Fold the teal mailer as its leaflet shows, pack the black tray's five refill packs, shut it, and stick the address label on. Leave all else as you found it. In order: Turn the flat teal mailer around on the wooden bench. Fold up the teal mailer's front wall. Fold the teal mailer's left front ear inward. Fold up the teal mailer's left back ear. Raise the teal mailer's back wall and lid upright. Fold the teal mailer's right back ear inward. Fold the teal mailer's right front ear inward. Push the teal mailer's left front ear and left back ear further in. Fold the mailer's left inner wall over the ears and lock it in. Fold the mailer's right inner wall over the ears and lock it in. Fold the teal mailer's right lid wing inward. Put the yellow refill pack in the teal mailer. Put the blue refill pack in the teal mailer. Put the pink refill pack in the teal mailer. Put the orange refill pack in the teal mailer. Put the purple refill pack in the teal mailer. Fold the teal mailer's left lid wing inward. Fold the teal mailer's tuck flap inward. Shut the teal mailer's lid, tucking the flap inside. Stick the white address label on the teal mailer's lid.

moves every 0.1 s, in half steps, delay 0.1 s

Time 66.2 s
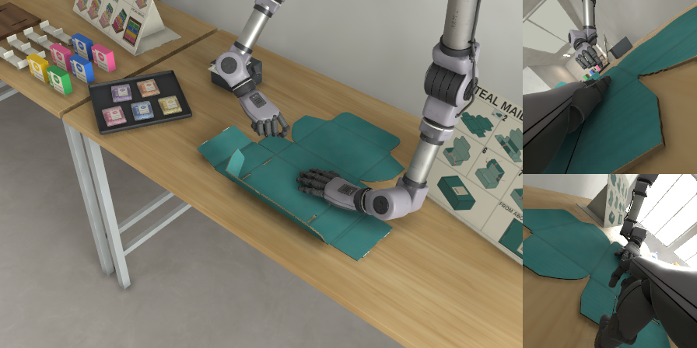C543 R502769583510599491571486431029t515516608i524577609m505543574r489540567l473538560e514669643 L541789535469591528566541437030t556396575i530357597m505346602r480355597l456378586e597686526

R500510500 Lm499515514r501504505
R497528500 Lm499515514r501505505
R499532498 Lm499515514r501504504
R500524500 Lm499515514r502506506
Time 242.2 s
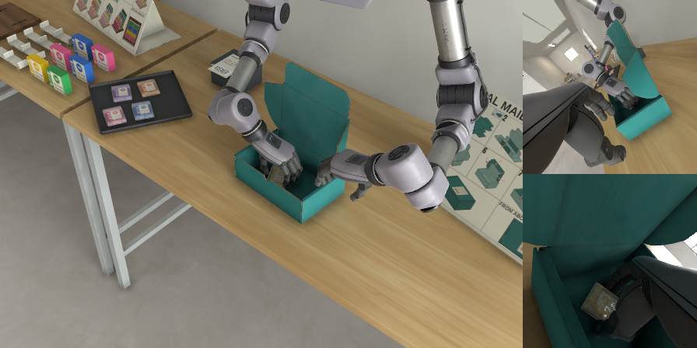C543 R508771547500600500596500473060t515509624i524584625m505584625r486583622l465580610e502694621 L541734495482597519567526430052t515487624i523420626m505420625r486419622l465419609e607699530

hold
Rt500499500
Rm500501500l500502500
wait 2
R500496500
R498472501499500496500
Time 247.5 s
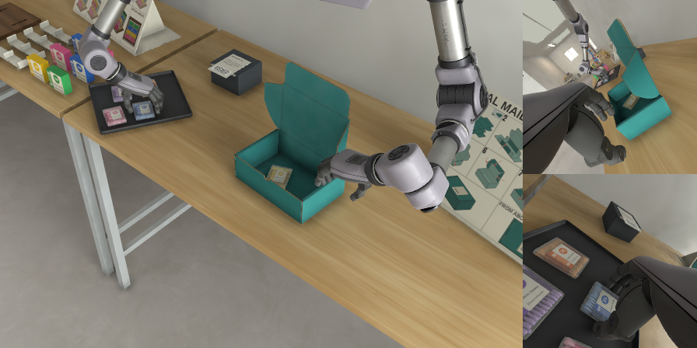C543 R410771620500600500595500530054t515512624i524580625m505581625r486580622l465579610e425663640 L541734495482597519567526430052t515487624i523420626m505420625r486419622l465419609e607699530

Rt500504500i500499500m500501500r500499500l500498500
Rt500511500i500497500
Rt501513499i500495499m500501499
Rt501510499m500498500
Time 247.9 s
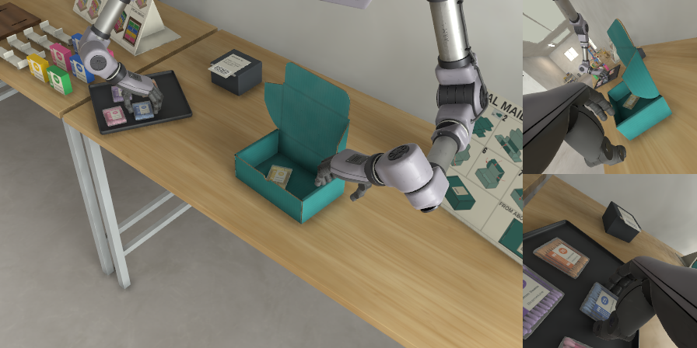C543 R410771620500600500595500530051t515514625i523580625m505581625r486579622l466576610e425663640 L541734495482597519567526430052t515487624i523420626m505420625r486419622l465419609e607699530

Rt501510499i499493500m500496500l500498500
Rt500509499i499493500
R500496500t500510499i499492499m500495499r500498500l501498500
R500472497500500497500m500496499
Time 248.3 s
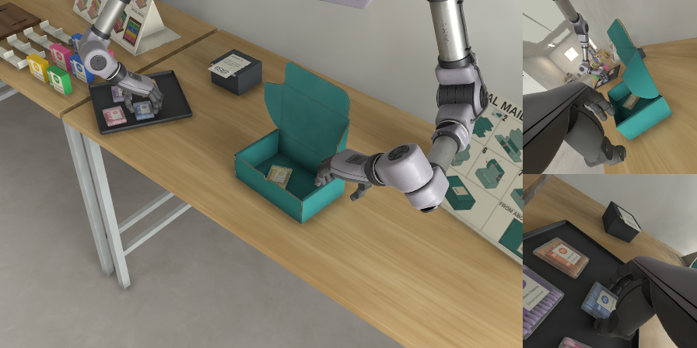C543 R410770620500600500595500530048t515515624i523578626m505579625r486579622l466574610e425663640 L541734495482597519567526430052t515487624i523420626m505420625r486419622l465419609e607699530

R505444494503500490500
R523430478505500484500
R546430461506500478500
R565438450507502475500
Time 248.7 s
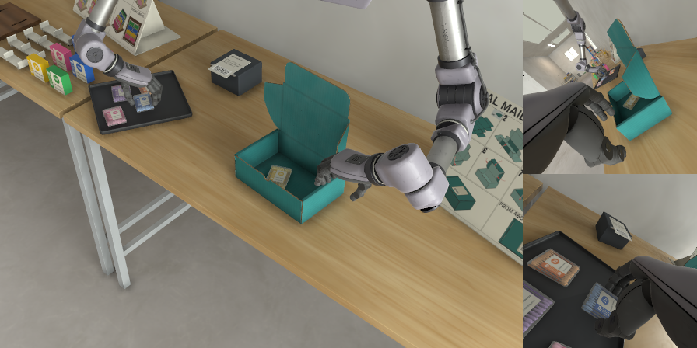C543 R415757616510599504595489530047t514515624i523577625m505578625r486578622l466574610e419653642 L541734495482597519567526430052t515487624i523420626m505420625r486419622l465419609e607699530

R571450445506506478500
R580462444504510482500
R583476444502514489500
R587486443500516493500
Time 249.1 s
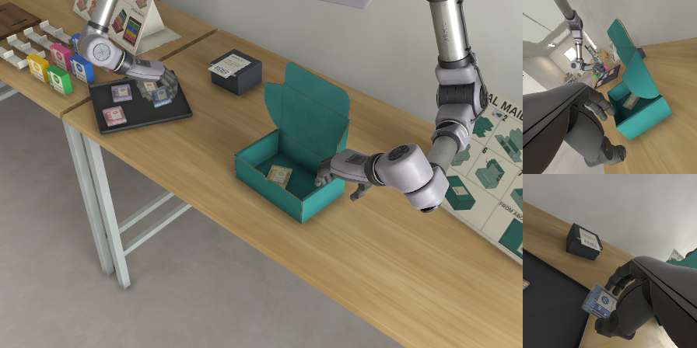C543 R433748604523597506595476523047t514516624i523577625m505578625r486578622l466574610e420653642 L541734495482597519567526430052t515487624i523420626m505420625r486419622l465419609e607699530

R589492445499518496500
R592494443499520496500
R589494442500520497500
R587492443500518497500
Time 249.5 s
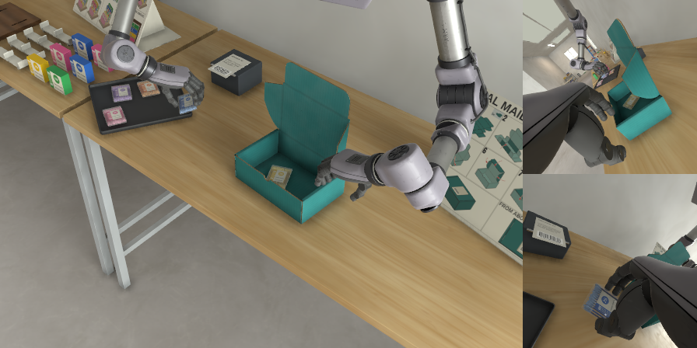C543 R450747593526597503596474511047t514516624i523577625m505578625r486578622l466574610e429661645 L541734495482597519567526430052t515487624i523420626m505420625r486419622l465419609e607699530

R590492444498518497500
R589494445498518497500
R592494443500520497500
R588494441500518497500
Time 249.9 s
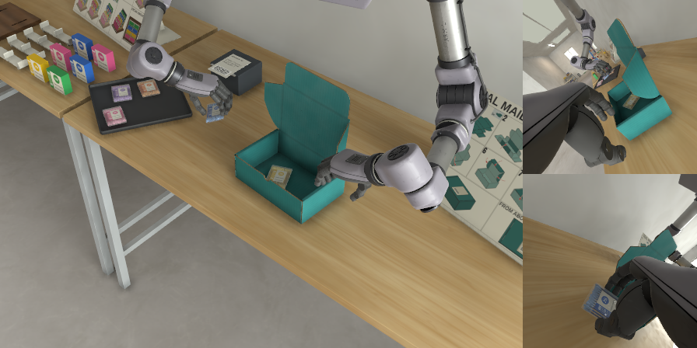C543 R470745581527596499596473498047t514516624i523577625m505578625r486578622l466574610e445673647 L541734495482597519567526430052t515487624i523420626m505420625r486419622l465419609e607699530

R586496437499518498500
R580500434500516503500t502509499i500495500m500498500r500498500
R581502428501516504500
R579506422501514504500
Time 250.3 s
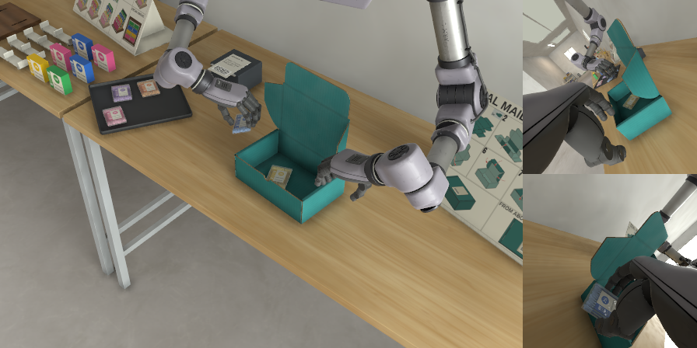C543 R491745565525597496595474484047t515516624i523577625m505578625r487577622l466574610e468685641 L541734495482597519567526430052t515487624i523420626m505420625r486419622l465419609e607699530

R572510422502514506500
R566524427503512510500
R557540439503510515500
R539560462503506518500
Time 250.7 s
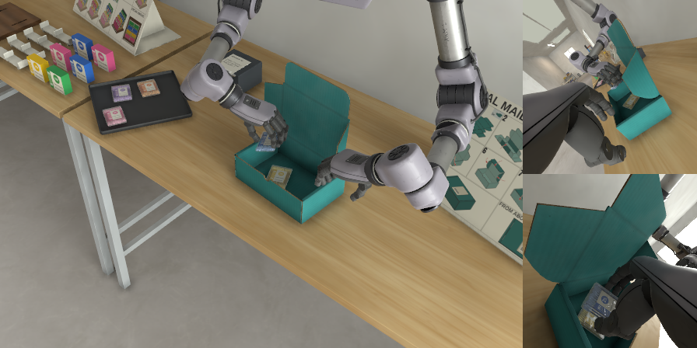C543 R505750549517598496595483475047t515516624i523577626m505578625r487577622l466574610e493693628 L541734495482597519567526430052t515487624i523420626m505420625r486419622l465419609e607699530

R519572481504504519500
R506568495506502518500
R502552499503500515500
R500542500502500513500
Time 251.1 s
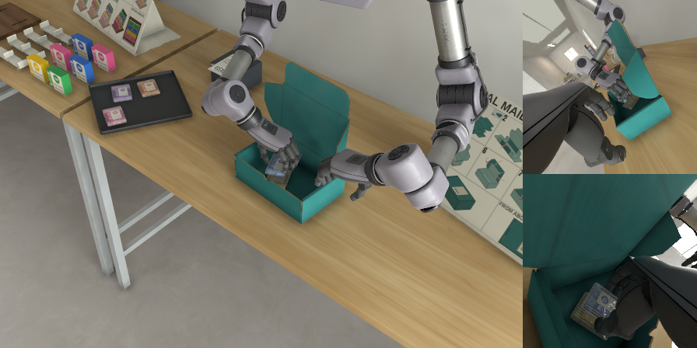C543 R508763547505600499596495473047t515516624i523577626m505578625r487577622l466574610e501694622 L541734495482597519567526430052t515487624i523420626m505420625r486419622l465419609e607699530

R501532502502500509500
R501516502501500504500
R500504500
hold
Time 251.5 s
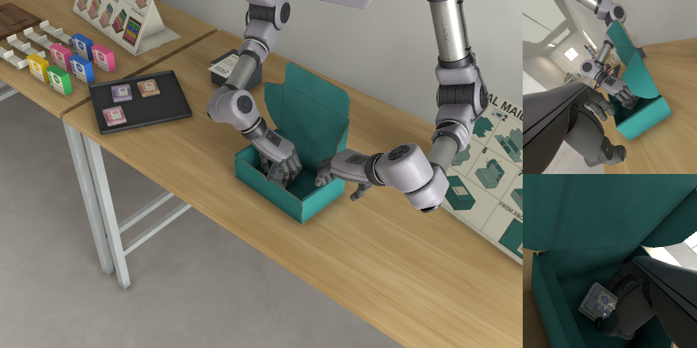C543 R508769547500600500596500473047t515516624i523577626m505578625r487577622l466574610e502694621 L541734495482597519567526430052t515487624i523420626m505420625r486419622l465419609e607699530

Rt500509499
Rt500507499i500496499
Rt500502500i500499500m500499500r500499500
Rt500499500i500501500m500501500r500501500
Rl500501500
Ri500501500m500501500r500502500l500502500
Rt500499500i500501500m500501500
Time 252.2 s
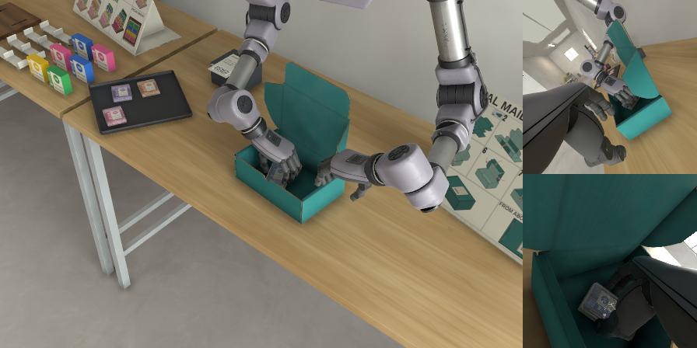C543 R508769547500600500596500473052t515513624i523580625m505580625r486579622l466576610e502694621 L541734495482597519567526430052t515487624i523420626m505420625r486419622l465419609e607699530

Rt500497500i500503500m500503500r500503500l499504500
Rt500493500i501507500m500507500r499507500l499506500
Rt500493500m500507500r499508500l498510500
Rt500496500m500504500
Rr500502500
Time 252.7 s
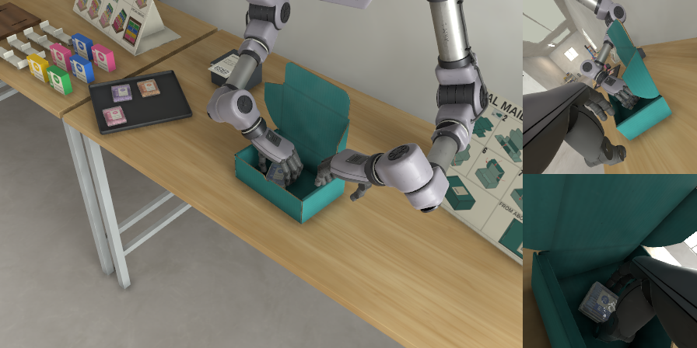C543 R508769547500600500596500473065t515507624i524586625m505586625r486587622l464586610e502694621 L541734495482597519567526430052t515487624i523420626m505420625r486419622l465419609e607699530

Rl500501500
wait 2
R500496500
R500472500498500494500
R498444501495500486500
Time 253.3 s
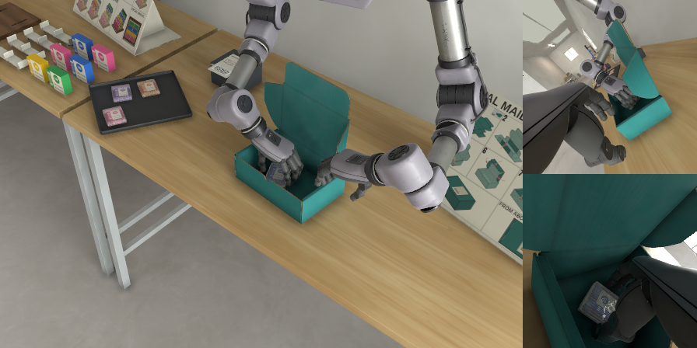C543 R508764547503600499596497473065t515507624i524586625m505586625r486587622l464587610e502694622 L541734495482597519567526430052t515487624i523420626m505420625r486419622l465419609e607699530

R490422507495500479500
R482412516493498473500
R461428538494494475500
R442452563496490481500
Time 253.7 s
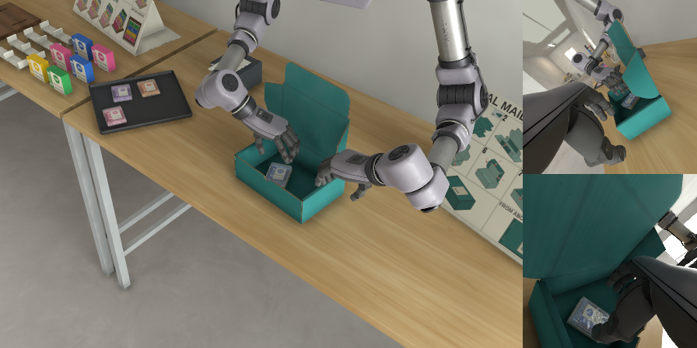C543 R504749551518598495595481475065t515507624i524587625m505586625r486587622l464587610e490692630 L541734495482597519567526430052t515487624i523420626m505420625r486419622l465419609e607699530

R430472576498488487500
R425484577498486491500
R420492574500486493500
R415496567499486496500
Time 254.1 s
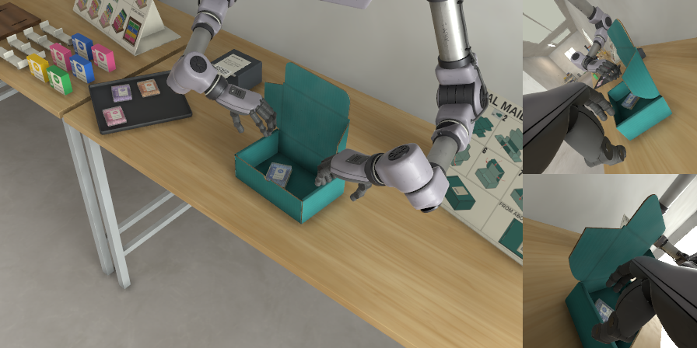C543 R488745567527596496595473485065t515507624i524587625m505586625r486587622l464587610e464684643 L541734495482597519567526430052t515487624i523420626m505420625r486419622l465419609e607699530

R411502558499486498500
R406506551500484500500
R406508544501486504500
R406510541501486504500
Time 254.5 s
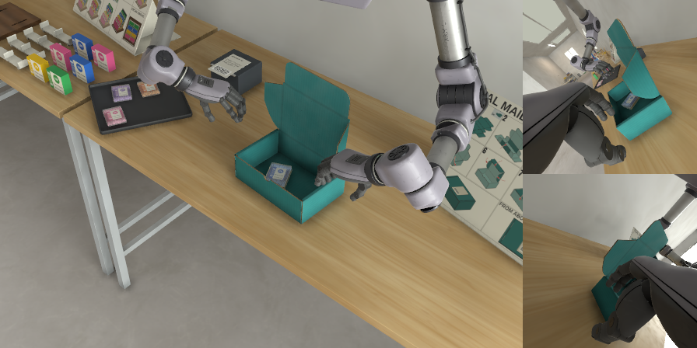C543 R468745578527596498596472495065t515507624i524587625m505586625r486587622l464587610e442672645 L541734495482597519567526430052t515487624i523420626m505420625r486419622l465419609e607699530

R405510540501486504500
R402512539499484506500
R401512540499484506500
R405510540501486504500
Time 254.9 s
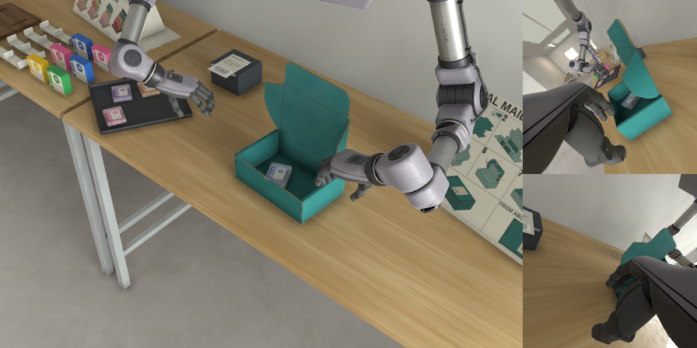C543 R446748587525597501597475506065t515507624i524587625m505586625r486587622l464587610e428663643 L541734495482597519567526430052t515487624i523420626m505420625r486419622l465419609e607699530

R405510540501486504500
R404512541501484504500
R405510540499486506500
R405510540499486506500
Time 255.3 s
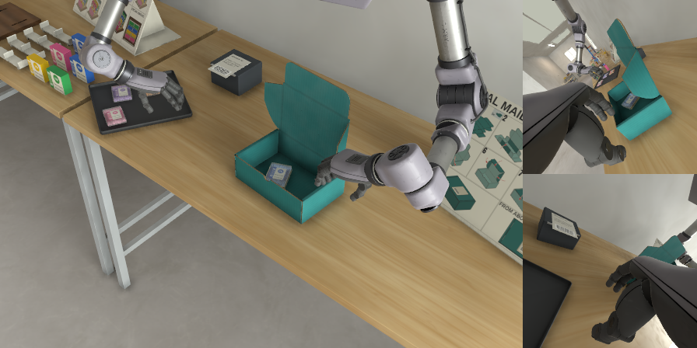C543 R425750596522597502596478517065t515507624i524587625m505586625r486587622l464587610e421659638 L541734495482597519567526430052t515487624i523420626m505420625r486419622l465419609e607699530

R405512540501484504500
R405512540501484504500
R405512540502486506500
R407512539502486506500
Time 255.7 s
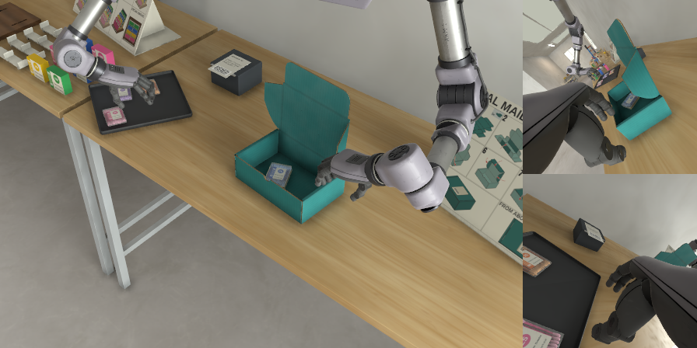C543 R401752605519598505594481528065t515507624i524587625m505586625r486587622l464587610e417662632 L541734495482597519567526430052t515487624i523420626m505420625r486419622l465419609e607699530

R422510532501488504500
R442508525501490504500
R471506514
R491504504
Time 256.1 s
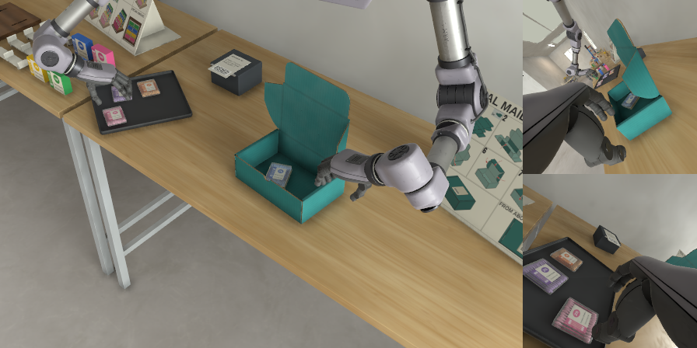C543 R391753610517598505593483533065t515507624i524587625m505586625r486587622l464587610e415664625 L541734495482597519567526430052t515487624i523420626m505420625r486419622l465419609e607699530

hold
hold
hold
hold
R502518509498496507500
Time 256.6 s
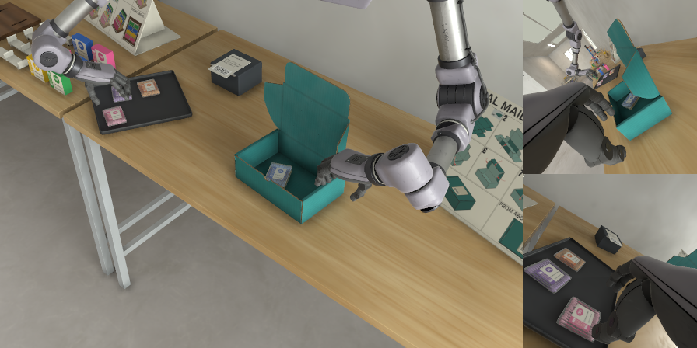C543 R391754610516599506593483533065t515507624i524587625m505586625r486587622l464587610e415664625 L541734495482597519567526430052t515487624i523420626m505420625r486419622l465419609e607699530

R502536516495494514500
R504546519493494518500
R503550518494496519500
R501548512496498515500
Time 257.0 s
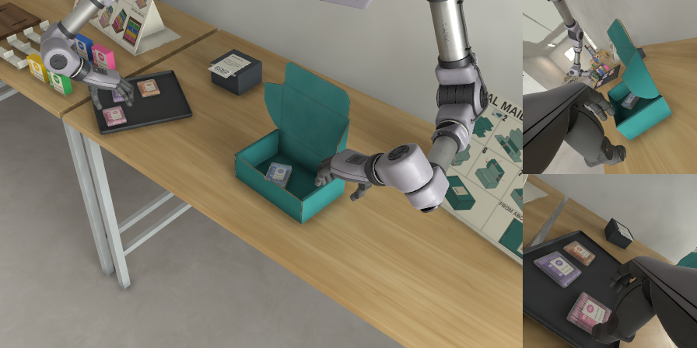C543 R391764614503600502593497538065t515507624i524587625m505586625r486587622l464587610e418666628 L541734495482597519567526430052t515487624i523420626m505420625r486419622l465419609e607699530

R501540504496498508500
R500532500498500504500
R500524500
R500514500
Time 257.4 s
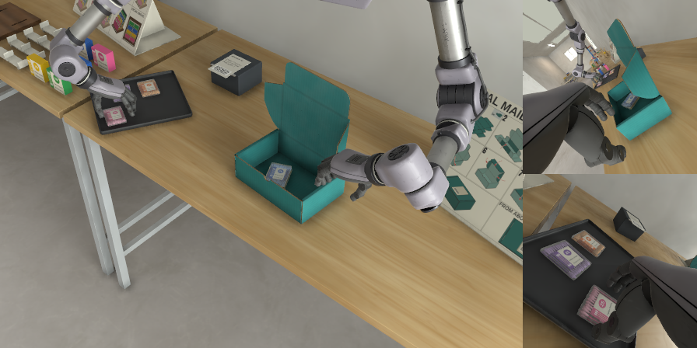C543 R391771614500600500593499538065t515507624i524587625m505586625r486587622l464587610e420670626 L541734495482597519567526430052t515487624i523420626m505420625r486419622l465419609e607699530

hold
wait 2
Rt500504500i500497500m500497500r500497500l500498500
Rt500507500i499493500m500493500r501493500l501494500
Rt500510500i499490500m500490500r501491500l502492500
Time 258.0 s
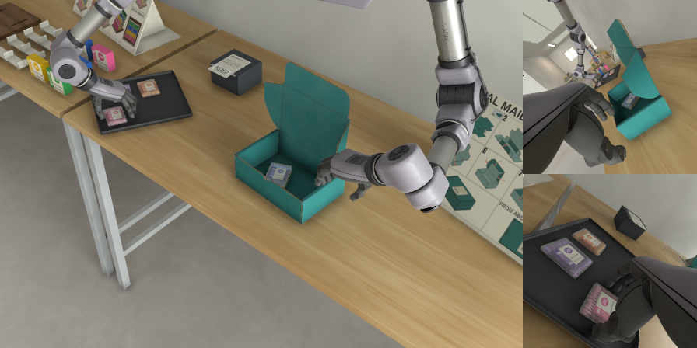C543 R390771614500600501593500538060t515509624i524583625m505584625r486584622l464584610e420671626 L541734495482597519567526430052t515487624i523420626m505420625r486419622l465419609e607699530

Rt500501500i500498500m500497500r500495500l501495499
Rt500505500i500499500m500501500r500497500l501497499
Rt501510500i500497500m500501500l500499500
Rt501511499
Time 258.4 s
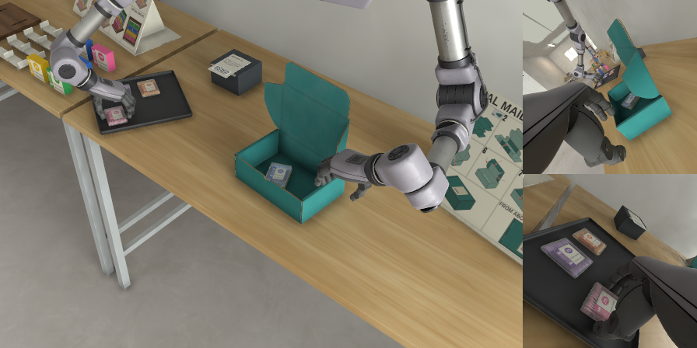C543 R390771614500600500593500538054t515512625i524580626m505581625r486579622l466578609e420671626 L541734495482597519567526430052t515487624i523420626m505420625r486419622l465419609e607699530

Rt501511499i500494500m500497500l500499500
Ri499493499l501497500
Rt500510499i499492499m500496500r500497499
Rl500498500
